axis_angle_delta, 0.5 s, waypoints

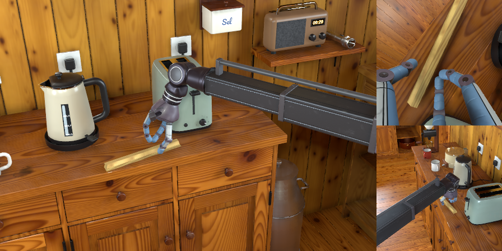R 175 954 43, -19 37 -91, 56 80 21, 32, tips 0 -54 147, 7 4 147, -8 4 147. Camera -1017 245 857, 79 38 -48, 43 -90 -2

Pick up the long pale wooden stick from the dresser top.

position: 0.0 0.0 1.7; gripper: 3.3; thumb: 0.0 -0.1 0.0; index: 0.0 0.0 0.0; middle: 0.0 0.0 0.0
